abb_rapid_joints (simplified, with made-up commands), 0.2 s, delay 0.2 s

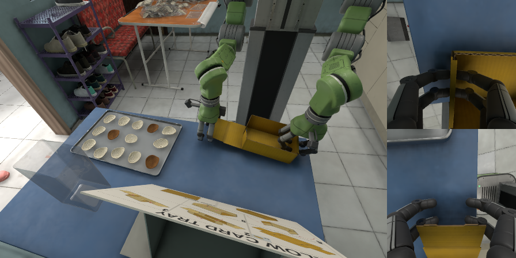R joints 4 -29 56 73 136 125 -44, 418 -222 8, 0 0 -100, -100 7 0, 49, tips 18 -32 130, 18 32 130, -18 32 131, -18 -32 130. L joints -16 -19 53 69 143 125 -121, 439 66 18, -1 -11 -99, -6 -99 11, 2, tips 18 10 128, 18 -8 128, -18 -8 128, -18 10 128. Torso joints 714. Base. Camera 901 -127 555, -65 -21 -73, -26 96 -5
T_ROB_R: MoveAbsJ [3.9,-28.5,56.3,72.7,136.0,124.8,-43.6], v10, fine, tool0;
T_ROB_R: g_MoveTo 48.5;
T_ROB_R: Set_thumb [18.5,-32.3,130.5];
T_ROB_R: Set_index [18.4,32.2,130.4];
T_ROB_R: Set_middle [-18.4,31.8,130.6];
T_ROB_R: Set_ring [-18.4,-32.1,130.3];
T_ROB_L: MoveAbsJ [-15.9,-19.1,52.5,68.5,142.6,125.1,-120.5], v10, fine, tool0;
T_ROB_L: g_MoveTo 2.1;
T_ROB_L: Set_thumb [18.2,10.2,127.9];
T_ROB_L: Set_index [18.4,-7.9,127.5];
T_ROB_L: Set_middle [-18.4,-8.1,127.7];
T_ROB_L: Set_ring [-18.4,10.2,128.4];
Set_torso [713.9];
Set_base [0.0,0.0,0.0];

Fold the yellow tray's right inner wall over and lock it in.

T_ROB_R: MoveAbsJ [-5.2,-31.3,67.8,72.8,125.6,140.5,-45.0], v300, fine, tool0;
T_ROB_R: g_MoveTo 48.7;
T_ROB_R: Set_thumb [18.5,-32.0,130.1];
T_ROB_R: Set_index [18.4,32.3,130.3];
T_ROB_R: Set_middle [-18.4,32.3,130.2];
T_ROB_R: Set_ring [-18.4,-32.2,130.2];
T_ROB_L: MoveAbsJ [-18.0,-18.5,53.1,67.4,139.0,126.1,-119.6], v50, fine, tool0;
T_ROB_L: g_MoveTo 0.0;
T_ROB_L: Set_thumb [18.2,3.5,124.4];
T_ROB_L: Set_index [18.4,5.0,119.1];
T_ROB_L: Set_middle [-18.4,5.8,118.8];
T_ROB_L: Set_ring [-18.4,-5.4,119.2];
